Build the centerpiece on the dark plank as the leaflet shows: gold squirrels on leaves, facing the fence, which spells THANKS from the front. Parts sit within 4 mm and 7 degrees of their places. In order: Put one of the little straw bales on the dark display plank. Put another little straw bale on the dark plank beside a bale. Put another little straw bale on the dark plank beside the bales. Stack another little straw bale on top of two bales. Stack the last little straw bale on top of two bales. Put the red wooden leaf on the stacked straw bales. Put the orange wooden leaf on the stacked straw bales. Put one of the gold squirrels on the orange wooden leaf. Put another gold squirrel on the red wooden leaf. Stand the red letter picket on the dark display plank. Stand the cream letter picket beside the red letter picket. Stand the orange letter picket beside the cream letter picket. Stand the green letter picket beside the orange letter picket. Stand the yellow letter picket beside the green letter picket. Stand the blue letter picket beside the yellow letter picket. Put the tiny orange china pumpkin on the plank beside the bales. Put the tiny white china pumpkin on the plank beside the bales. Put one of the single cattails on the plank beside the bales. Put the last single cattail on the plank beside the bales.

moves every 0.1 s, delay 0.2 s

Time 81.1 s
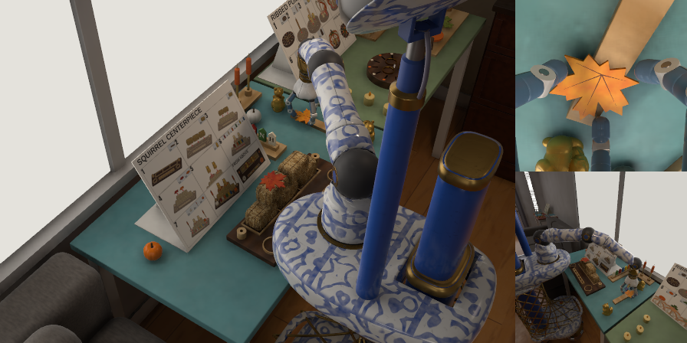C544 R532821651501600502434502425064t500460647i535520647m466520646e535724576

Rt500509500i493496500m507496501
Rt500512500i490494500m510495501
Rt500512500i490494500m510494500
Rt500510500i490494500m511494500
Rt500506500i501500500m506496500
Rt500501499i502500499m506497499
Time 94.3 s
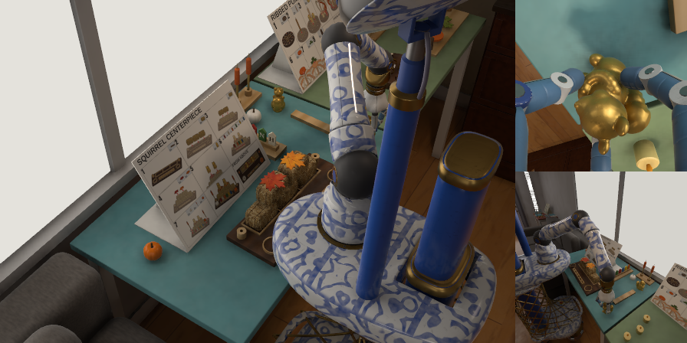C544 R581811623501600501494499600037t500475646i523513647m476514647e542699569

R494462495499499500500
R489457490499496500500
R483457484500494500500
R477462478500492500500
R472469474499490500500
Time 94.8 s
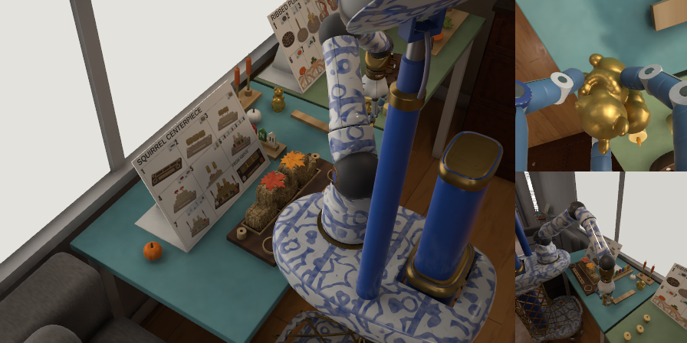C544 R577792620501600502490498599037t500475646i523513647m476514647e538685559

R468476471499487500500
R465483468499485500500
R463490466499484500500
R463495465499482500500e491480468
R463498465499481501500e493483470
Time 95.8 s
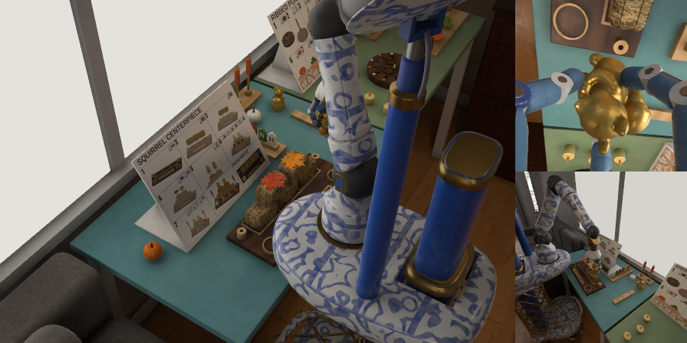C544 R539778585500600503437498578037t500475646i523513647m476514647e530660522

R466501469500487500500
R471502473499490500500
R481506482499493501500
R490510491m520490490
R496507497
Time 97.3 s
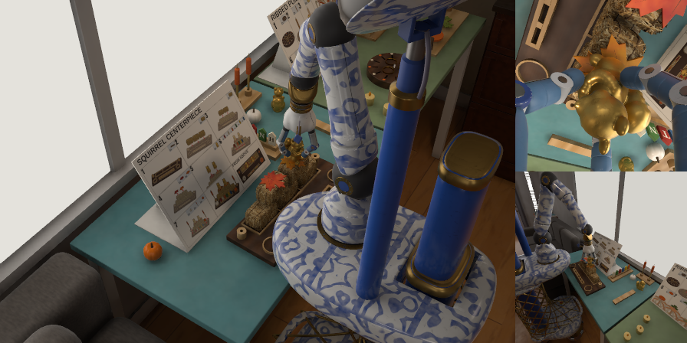C544 R519785567497600502419497559037t500475646i523513647m476514646e529658516

Rt500499500i501500500m499500500
Rt500499500i501500500m499501500
Rt500498500i502500500m499501500
Rt500498500i502501500m499501500
Rt500493500i504503500m496503500
Rm495503500
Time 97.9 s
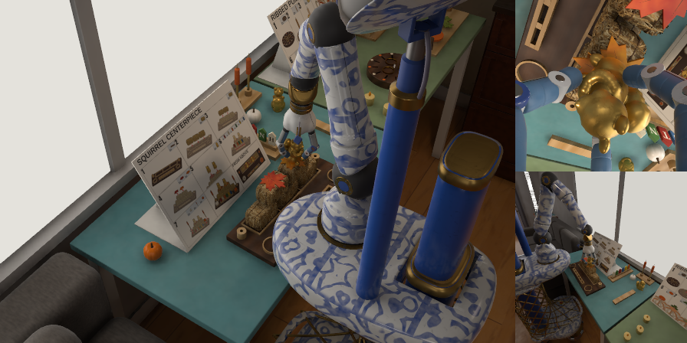C544 R519785567497600502419496559042t500473647i526515647m474515647e529658516

Rm497502500
Rm499500500
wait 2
R500492500
R500483500
R501474500
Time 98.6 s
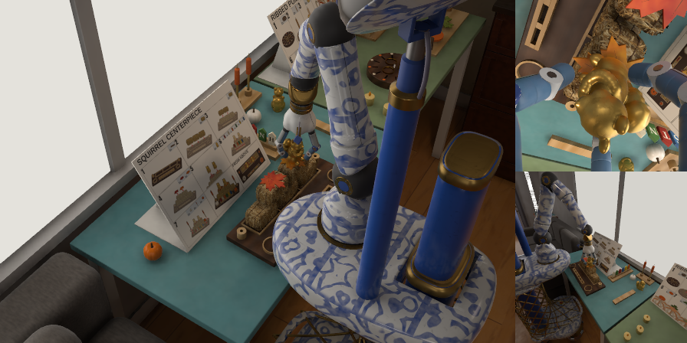C544 R519784567497600502419497559052t500466647i529517647m470517647e530658515

R500468500
R500466500
R500468500
R500475500
R500483501
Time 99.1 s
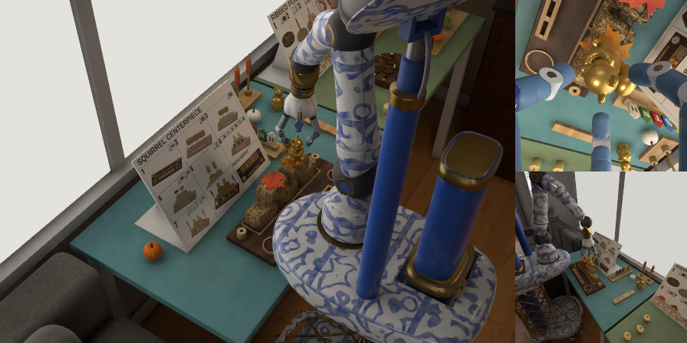C544 R519767566496600502419496559052t500466647i529517647m470517647e541654505

R499492500
hold
R500500500
hold
hold
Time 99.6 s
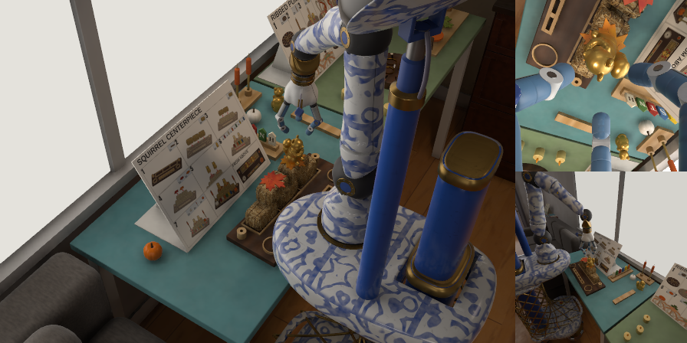C544 R519762567497600502419496559052t500466647i529517647m470517647e544653503

B500496500
B499489500
B498481500
B497474501
B496467501
B496461500
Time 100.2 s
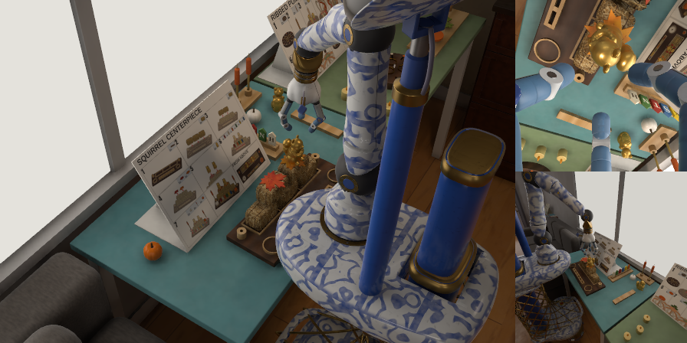C544 R523762571497600502419496559052t500466647i529517647m470517647e549653509

B496457501
B495454501
B495451501
B495450501
B495451501
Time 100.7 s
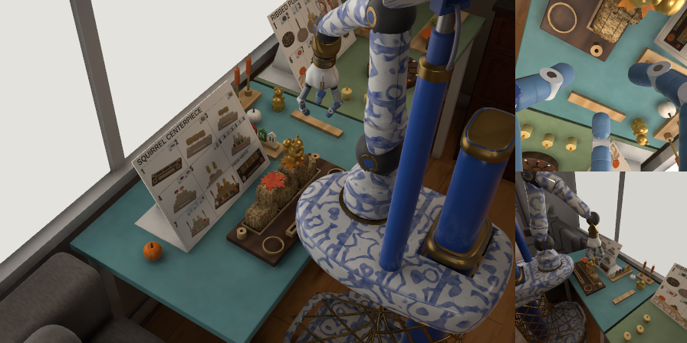C544 R539762591497600502419496559052t500466647i529517647m470517647e564653528

B495453501
B495455500
B496459500
B496465501
B497472501
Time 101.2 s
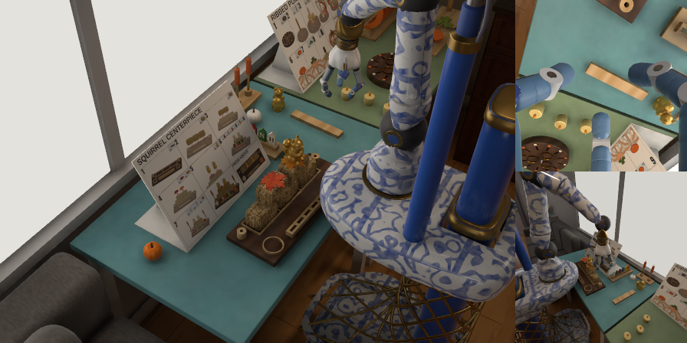C544 R554762610497600502419496559052t500466647i529517647m470517647e580653548

B498479500
B499486500
hold
hold
hold
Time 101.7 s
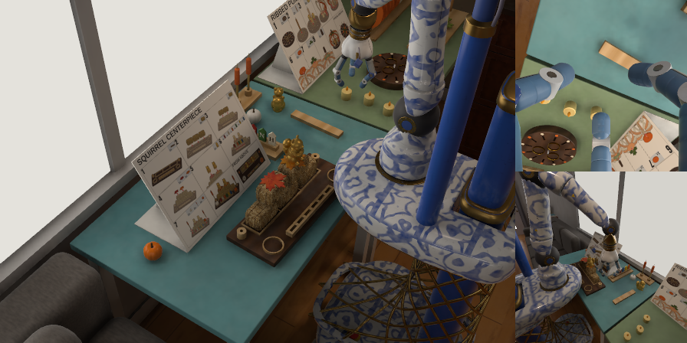C544 R561762619497600501419496558052t500466647i529517647m470517647e586653556

hold
hold
hold
R494498505500496500500t500498500i501500500m499500500
R488499512500491500500i502501500m499501500
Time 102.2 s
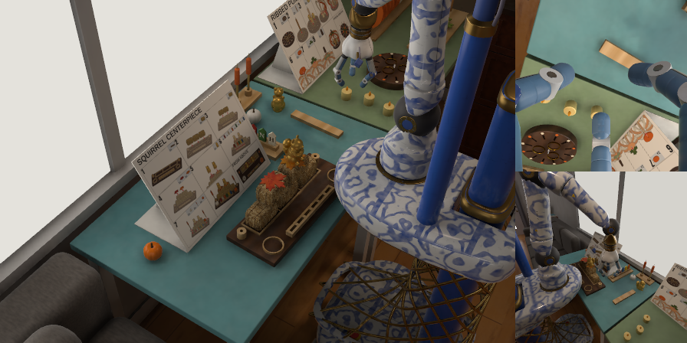C544 R561762619497600502419496558052t500466647i529517647m470517647e586653555

R479507519500483500500
R473516525501475499500
R471520528502470499500
R471521528501468500500
R472520527501467500500
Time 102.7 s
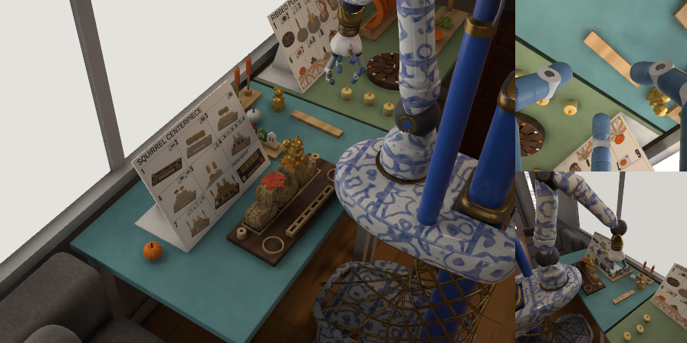C544 R551766629498600501405498530056t500464647i531518647m469518647e571658567

R473519526502466500500
R474518525502466501500
R475517524501467501500
R474518524501467500500
R474518524501467500500
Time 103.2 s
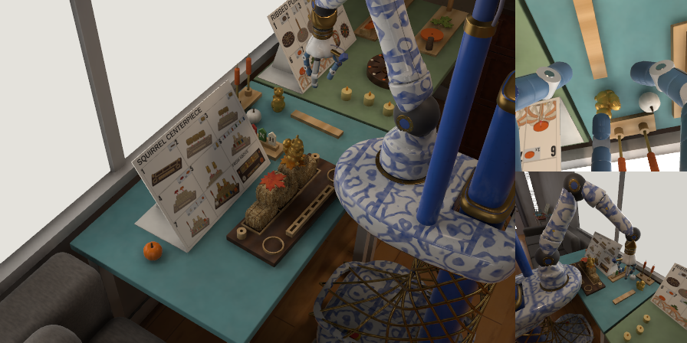C544 R536777643499600501406499467056t500464647i531518647m469518647e559668583

R474518525501467500500
R473519527501466500500
R471520528501466501500
R470522529501468501500
R472524528501472501500
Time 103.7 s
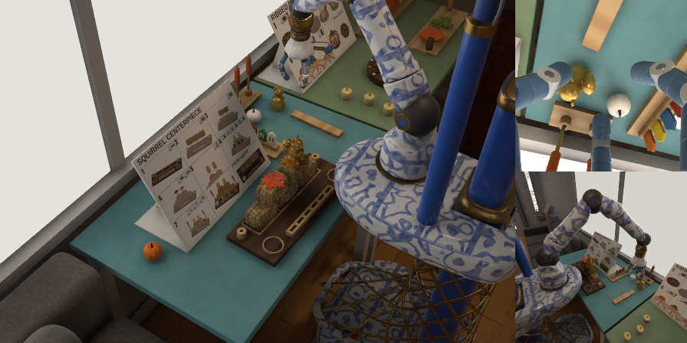C544 R521787657501600500444501417056t500464647i531518647m469518647e552683598

R475524524501478501500
R483521516502486500500
R492517507502494500500
R497510502501498501500
hold
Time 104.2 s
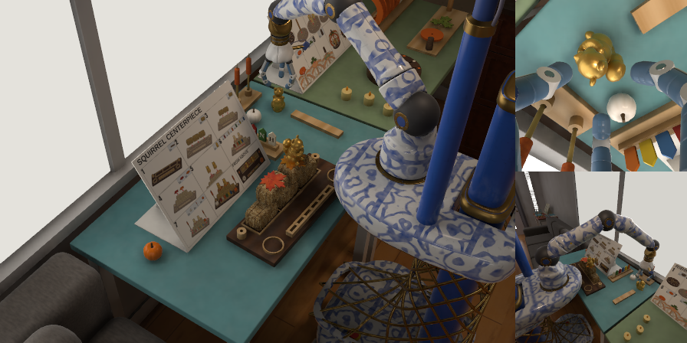C544 R508800669501600501482501402056t500464647i531518647m469518647e546700608

hold
hold
hold
R500499501
hold
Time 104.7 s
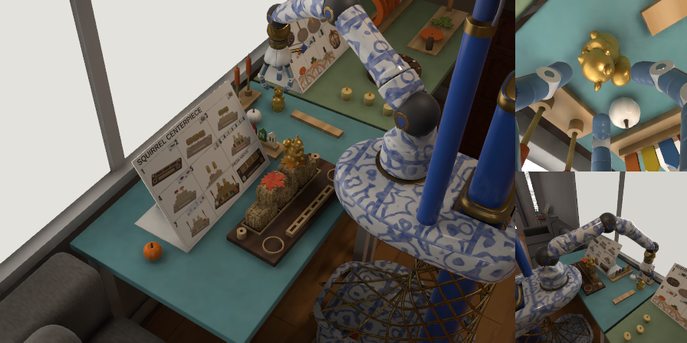C544 R508801669500600502483502401056t500464647i531518647m469518647e547700609

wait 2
R503509502
R505519504e496511503
R503526503e495515504
R500529500
R501526500
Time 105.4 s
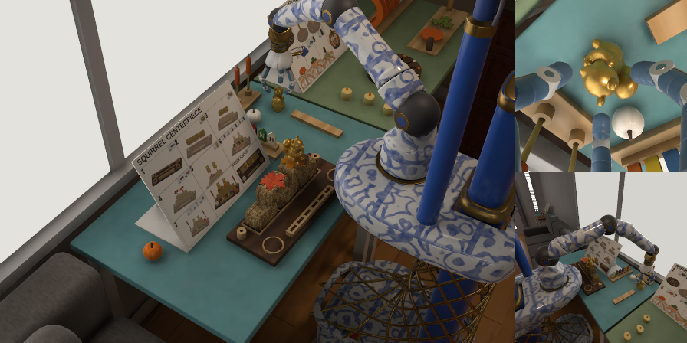C544 R509809671501600501483501401056t500464647i531518647m469518647e545704610

R501518500
R500509500
hold
hold
Rt500504500i496498500m503498500
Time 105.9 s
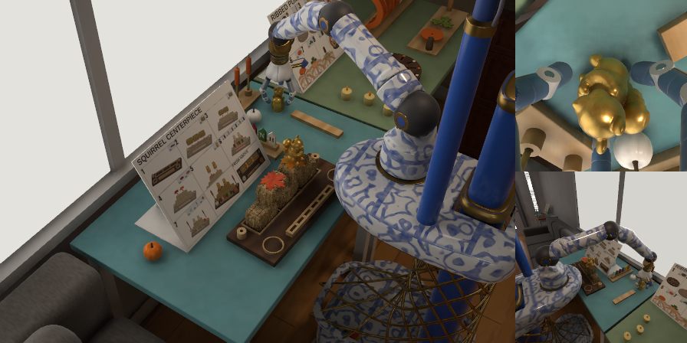C544 R509817671501600502483502401056t500464647i531518647m469518647e545710612

Rt500509500i492495500m507495500
Rt500513500i488493500m511494500
Rt500513500i488493500m511494500
Rt500501499i497498498m502499499
Rt500505496i490494494m509495495
Rt500511493i483490490m516491491
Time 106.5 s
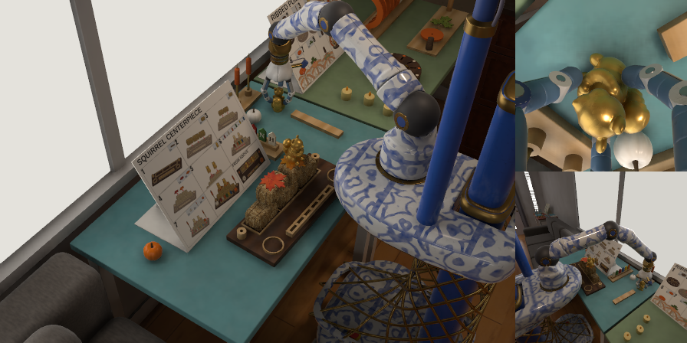C544 R509817671500600502483502401039t500474648i524514649m475514648e545709612

Rt500515493i480489490m519489490
R500499500i481490491m518490491
R500497500t500513495
R500494500
R500492500
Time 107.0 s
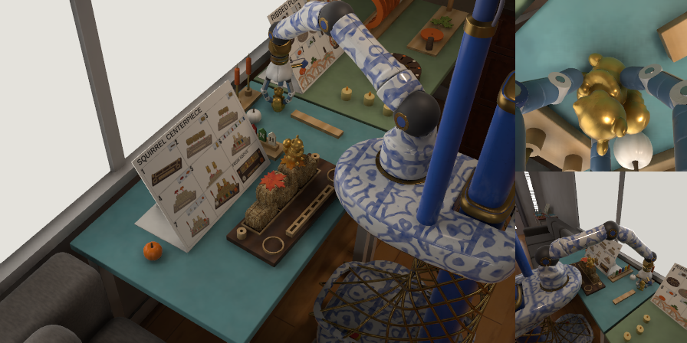C544 R509817671501600502483502401037t500474646i523513646m476513646e545709612

R500491500
R500491500
R500492500
hold
hold
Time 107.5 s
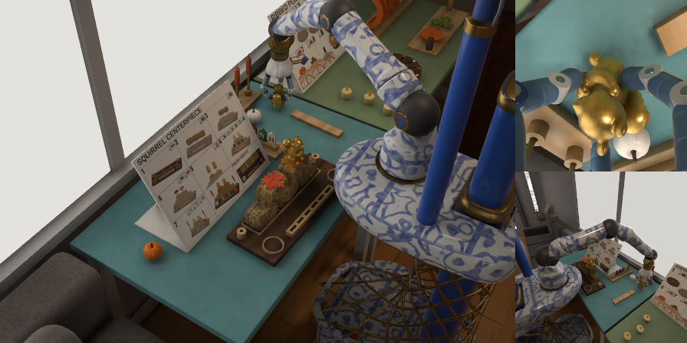C544 R509813671500600502483502401037t500474646i523513646m476513646e545707611

hold
hold
R500488499500501500500m519491492
R500477498
R500468496
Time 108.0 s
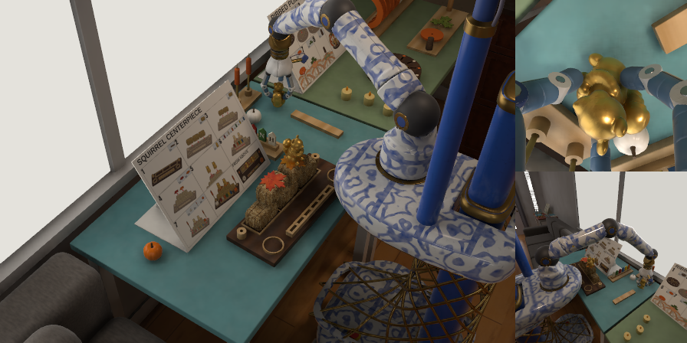C544 R509809670500600502482502402037t500474646i523513646m476513646e545705611

R500463495500501500500
R500457490500503500500
R499453484500505500500
R498454478499507500500
R499457473499510499500
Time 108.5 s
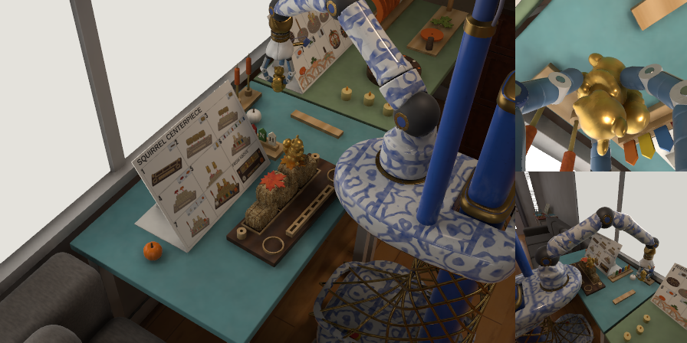C544 R509786664500600503476502403037t500474646i523513646m476513646e549690603

R499462466499513499500
R498467461500516500500e503469465
R497473457500519500500
R497478453499521500500
R498484451499523500500
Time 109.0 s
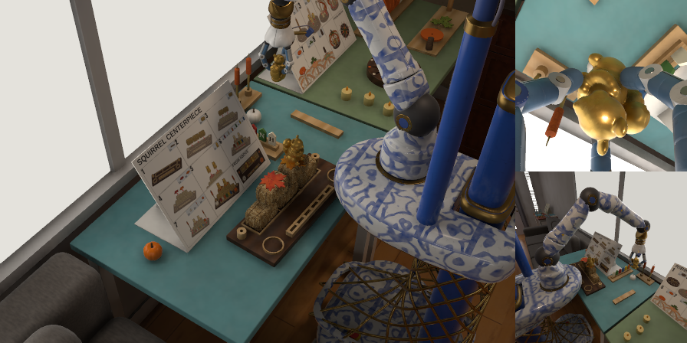C544 R508769646499600503452503412037t500474646i523513646m476513646e552672585

R498488450499525500500
R497492449499527500500
R497496449499528500500
R497498448499528500500
R497499448498529500500
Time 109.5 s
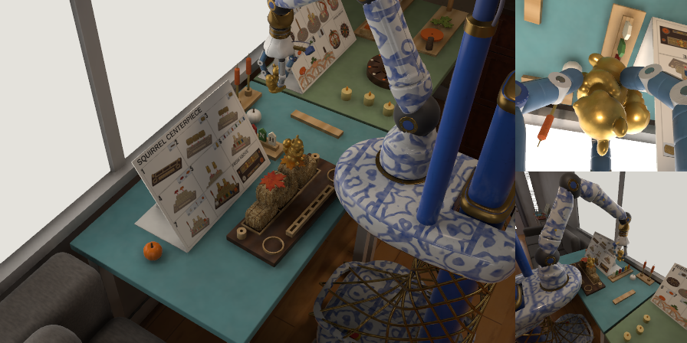C544 R507763619498600503417501445037t500474646i523513646m476513646e558662567

R497500448498529500500
R497500449499528500500
R497500449499528501500
R498500448499528501500
R497500449499526500500
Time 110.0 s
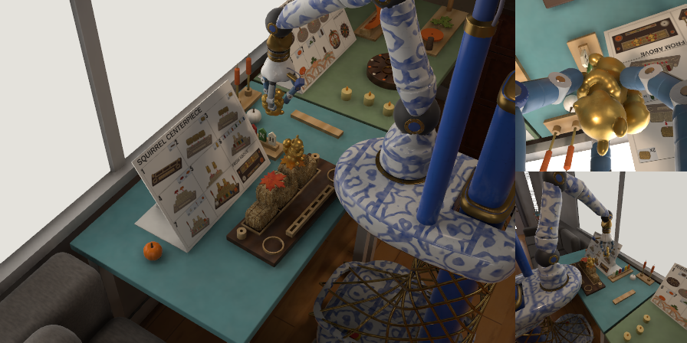C544 R505763587497600503400497502037t500474646i523513646m476513646e566657554

R497500449499525500500
R497502449499524501500
R498504449499522501500
R497512452499519500500
R497521457499516500500
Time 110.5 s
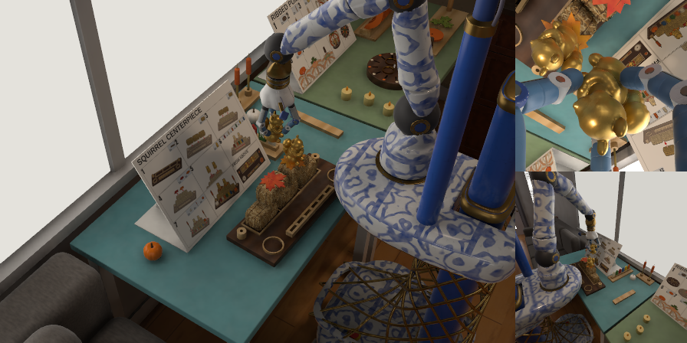C544 R503765561497600503409496542037t500474646i523513646m476513646e570655547

R498529468499511501500
R499533480499506501500
R500529490499503500500
R500520497
R500510500499500501500
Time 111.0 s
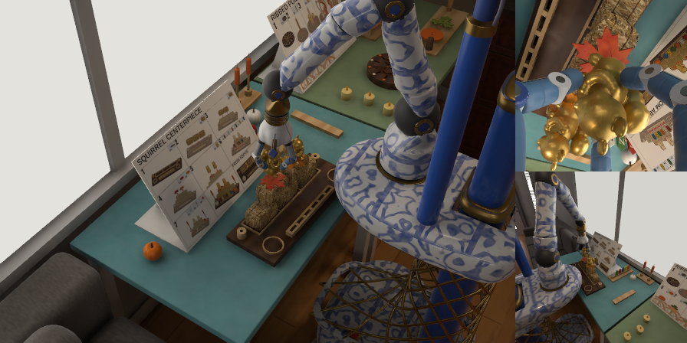C544 R502780546498600503419496558037t500474646i523513646m476513646e560658543

hold
hold
hold
R501501501501500500500
R502504502501501500500
R502505501i481491491m519491491
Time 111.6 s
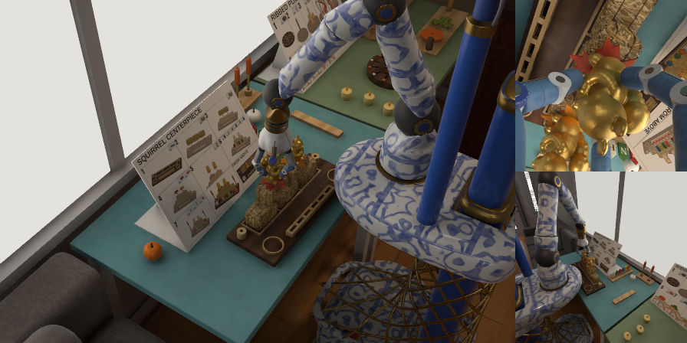C544 R502782546497600502419496558037t500474646i523513646m476513646e558659543

R501505501
hold
R500501500t500509497i485493494m515493494
Rt500503499i495497498m505498498
Rt500499500i501500500m499500500
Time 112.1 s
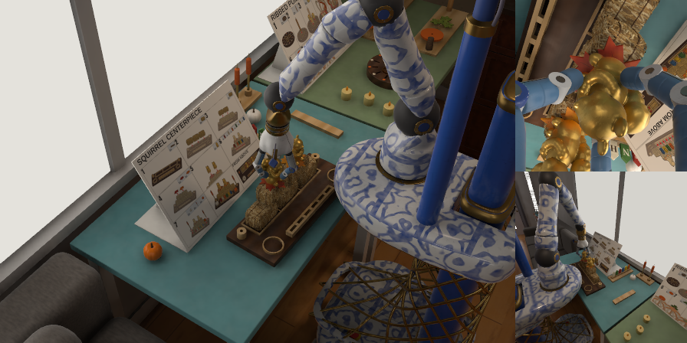C544 R503785546497600503419495559037t500474646i523514646m476513646e557660542

Rt500499500i501501500m499501500
Rt500498500i501501500m499501500
Rt500498500i502501500m498501500
Rt500495500i504502500m496502500
Rm497502500
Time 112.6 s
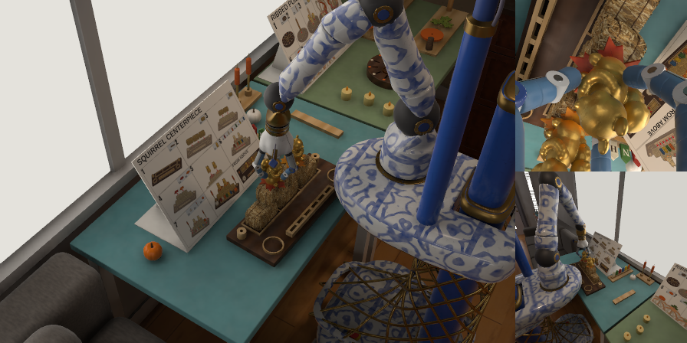C544 R503785546497600503419495559043t500472646i526515647m474515646e557660542

Rt500496500
hold
Rt500499501
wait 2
R500492500
R500484500
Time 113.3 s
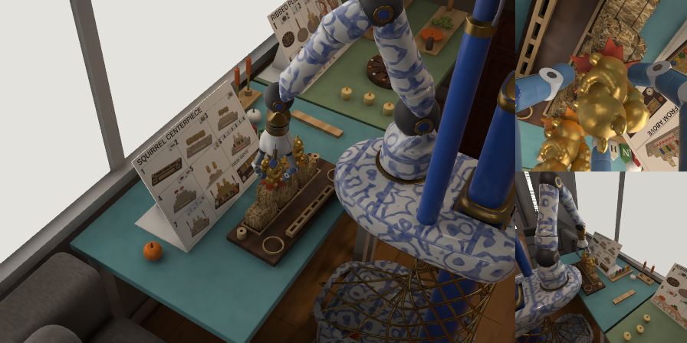C544 R503785546497600503419495559051t500467647i529517647m471517646e557660542

R501481500
R500481500t500504500i497498500m502499500
R499479500t500509500i492496500m507496500
R500476502t500512500i489494500m510494500
R499471511500504499500t500506500i494497500m510495500
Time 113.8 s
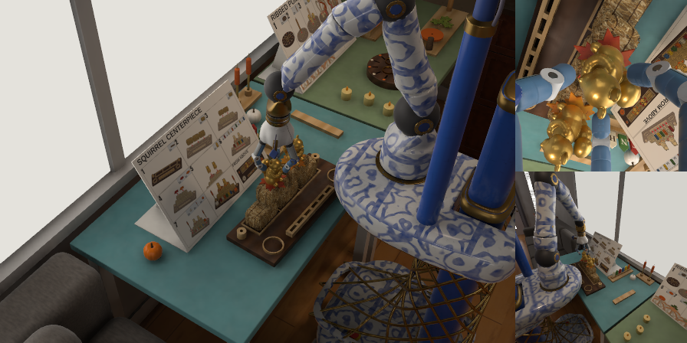C544 R503774546496600503419495559045t500470647i527515647m473516646e565657543

R497468522499508499500t500505500i495497500m504498500
R495476535498514498500t500503499i497498499
R494486546497520497500t500508497i491495496m506496497
R493494552497525497500t500503499i497498499m503498499
R494499553498528496500t500499501i501500501m501499501
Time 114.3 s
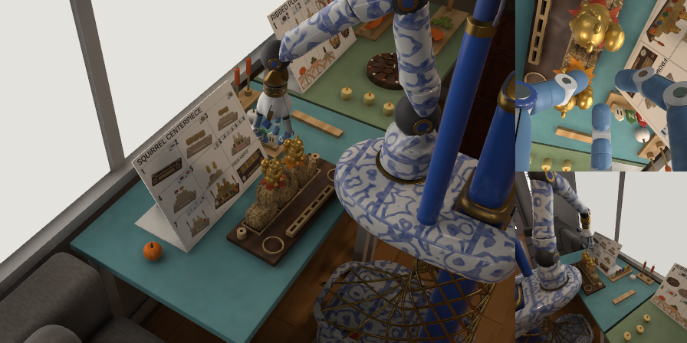C544 R501761564500600500437500578021t500482645i515509645m483510645e569655547

R494500553498530495500i503502502e472510509
R493500553498531495500m499501501
R493501552499531495500t500499500
R493502553499531494500
R493504553499530494500
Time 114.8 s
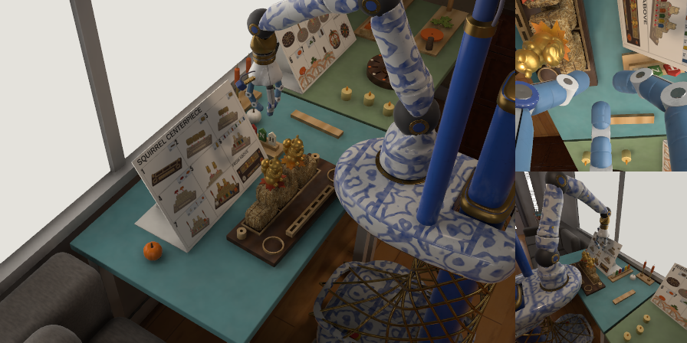C544 R498761590507600494486507599024t500480647i517510646m482510647e553661554

R494509552500529494500
R495516549500526494500
R494522546501523495500
R494531541501519496500
R496538535501514497500
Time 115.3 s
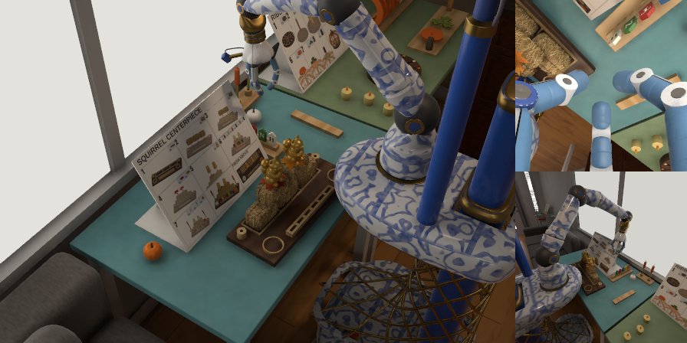C544 R494767618514598487539507592025t500479647i517510647m483510647e535677569

R497544526501509498500
R497547517501506499500
R498544508501503500500
R497538501501501500500
R493528493
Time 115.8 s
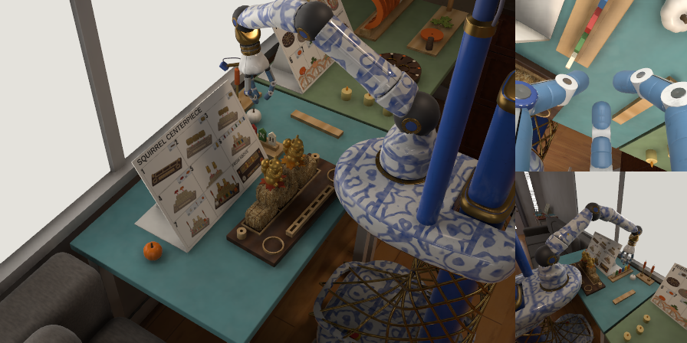C544 R493792631516597484554504584025t500479647i517510647m483510647e526695581

R489519486
R490512484
R492507486
R496503492
hold
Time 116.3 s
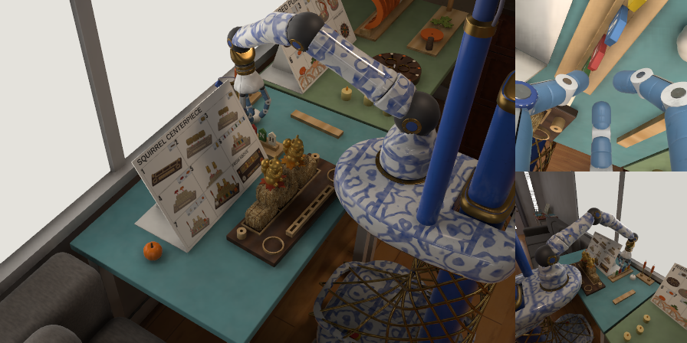C544 R488801625516598485554504584025t500479647i517510647m483510647e522700579

hold
R500507500500501501500
R500515500
R500519500
R500521500
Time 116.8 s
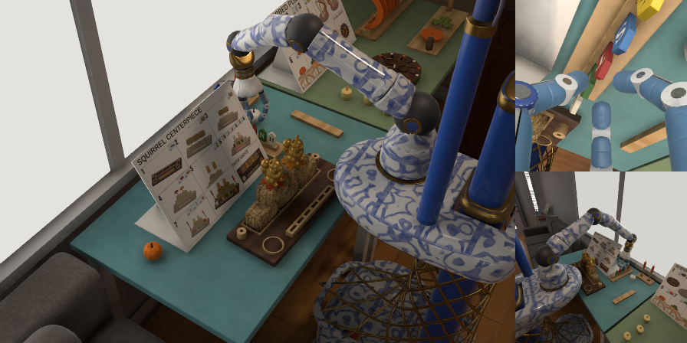C544 R488804624515598485555504583025t500479647i517510647m483510647e521701579

R500518500
R501514500
R501507501
hold
R500500500
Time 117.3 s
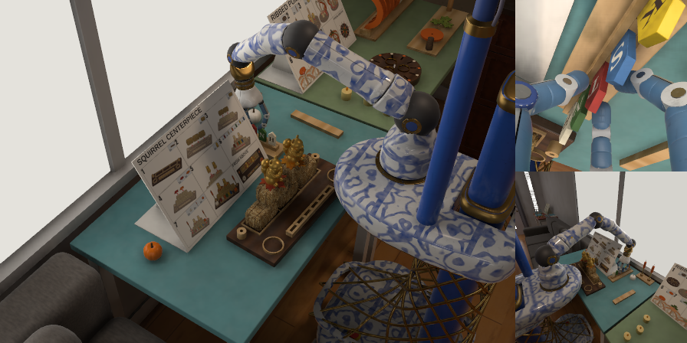C544 R488813625515598485555504583025t500479647i517510647m483510647e520706581

Rt500503500i498499500m502498500
Rt500505500i496497500m504497500
Rt500505500m504497500
Rt500505500i496497500m505497500
Rt500505500i495498500m505498500
Rt500505500i495498500m505498500
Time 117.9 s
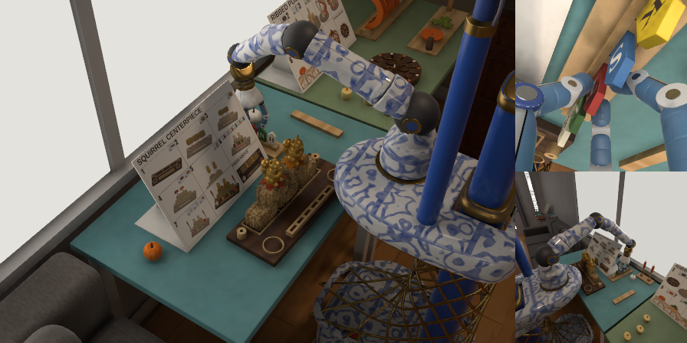C544 R488813625515598485555504583015t500485647i514508647m486508647e520706581

Rt500501500i499499500m501499500
Rt500505497i495495496m506495496
Rt500510494i489492492m511492492
Rt500514492i485490490m515490489
R500499500t500513493i487492491m513491491
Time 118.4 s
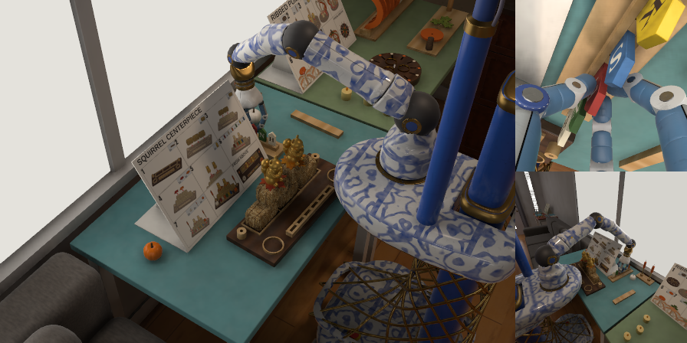C544 R488813625515598485555504583006t500487646i509506645m492506645e520706581

R500496500i490492493m511491493
R500492500m510491493
R501488500
R500486500
R500487500
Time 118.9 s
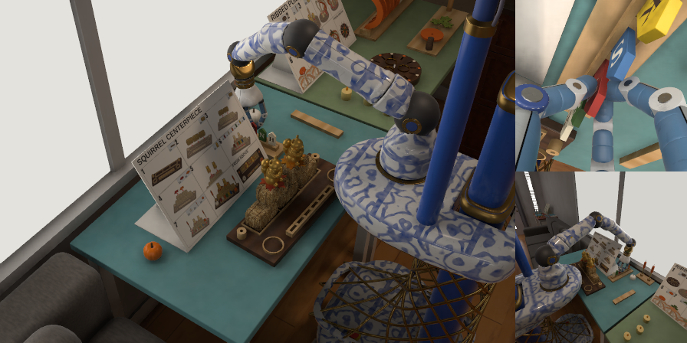C544 R488810624515598485555504583003t500488646i506506644m494506644e520704580

R500490500499500500500
R500494500i491491493
hold
hold
Ri489492493m511491493
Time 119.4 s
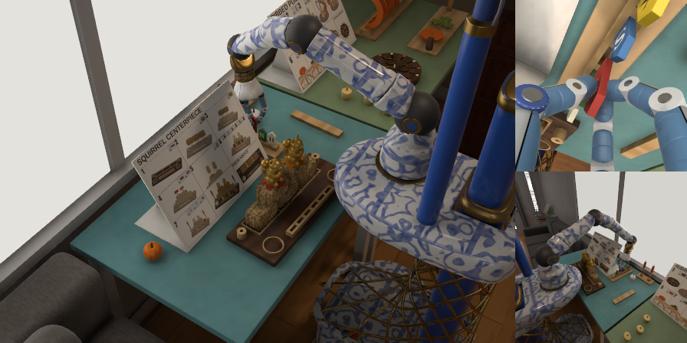C544 R488805624515598484555505583003t500488646i506506644m494506644e521701580

R501499501
R504496506
R507492511
R509485512
R509478510
R506469505
